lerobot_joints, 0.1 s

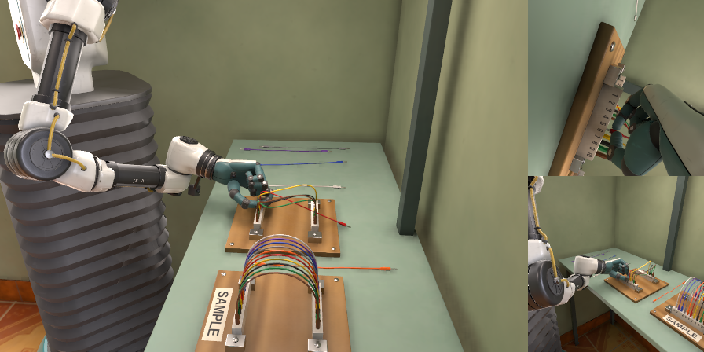R joints -36 21 107 -66 -60 27, 234 -470 39, -9 -93 -35, 100 -9 0, 0, tips 15 36 106, 19 53 109, 7 45 62, -10 44 56, -23 42 51. Torso joints 365. Base. Camera -227 -1154 513, 51 74 -44, 82 -57 -1
{"j1.pos": -35.8, "j2.pos": 20.8, "j3.pos": 107.1, "j4.pos": -65.5, "j5.pos": -59.5, "j6.pos": 27.5, "grip.pos": 0, "thumb_x.pos": 15.4, "thumb_y.pos": 36.3, "thumb_z.pos": 106.2, "index_x.pos": 18.8, "index_y.pos": 53.0, "index_z.pos": 109.1, "middle_x.pos": 6.8, "middle_y.pos": 44.9, "middle_z.pos": 62.2, "ring_x.pos": -10.0, "ring_y.pos": 43.6, "ring_z.pos": 55.7, "little_x.pos": -22.6, "little_y.pos": 42.4, "little_z.pos": 50.5, "t1.pos": 365.4, "forward.pos": 0.0, "left.pos": 0.0, "turn_left.pos": 0.0}

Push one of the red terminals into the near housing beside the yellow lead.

{"j1.pos": -36.5, "j2.pos": 21.8, "j3.pos": 109.1, "j4.pos": -64.1, "j5.pos": -60.5, "j6.pos": 26.8, "grip.pos": 8, "thumb_x.pos": 16.5, "thumb_y.pos": 29.2, "thumb_z.pos": 107.2, "index_x.pos": 17.8, "index_y.pos": 61.7, "index_z.pos": 108.6, "middle_x.pos": 6.8, "middle_y.pos": 43.9, "middle_z.pos": 66.7, "ring_x.pos": -10.0, "ring_y.pos": 42.1, "ring_z.pos": 59.7, "little_x.pos": -22.1, "little_y.pos": 41.4, "little_z.pos": 52.5, "t1.pos": 365.5, "forward.pos": 0.0, "left.pos": 0.0, "turn_left.pos": 0.0}
